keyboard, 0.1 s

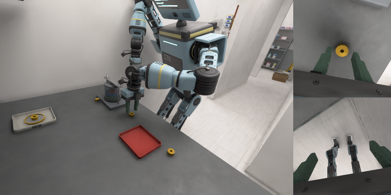R -54 343 1028, 0 100 0, -43 0 90, 110. L -30 419 655, 0 100 -1, 75 1 66, 42. Base. Camera 461, 5 46 89, 99 -12 0

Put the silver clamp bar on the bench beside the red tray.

L> a3 r22 w5
